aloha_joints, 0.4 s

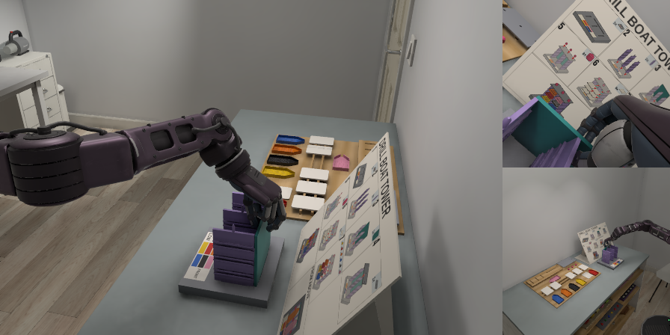R joints 109 59 -114 86 64 -71 71, 573 -394 950, -3 -3 -100, 77 -64 0, 16, tips 12 25 105, 20 53 105, 5 54 105, -9 34 53, -19 33 47. Torso joints 595. Base. Camera 250 -976 1419, 40 79 -47, 89 -45 1
[1.905, 1.030, -1.990, 1.493, 1.121, -1.240, 1.246, 0.20, 0.012, 0.025, 0.105, 0.020, 0.053, 0.105, 0.005, 0.054, 0.105, -0.009, 0.034, 0.053, -0.019, 0.033, 0.047, 0.595, 0.000, 0.000, 0.000]

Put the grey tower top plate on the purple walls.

[1.947, 1.026, -1.962, 1.481, 1.150, -1.292, 1.201, 0.20, 0.012, 0.025, 0.105, 0.020, 0.054, 0.105, 0.005, 0.054, 0.105, -0.009, 0.034, 0.054, -0.018, 0.033, 0.048, 0.595, 0.000, 0.000, 0.000]
